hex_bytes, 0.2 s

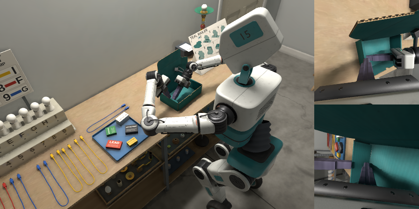R 40 1078 1149, -52 68 -52, 48 74 48, 0. L 15 1019 1132, 33 88 34, 62 -47 62, 0. Base. Camera 1858, -4 69 72, 100 6 0

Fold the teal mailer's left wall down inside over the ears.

802751806800800800FFB7FB82781B7CD7FC7F0FF3800800800
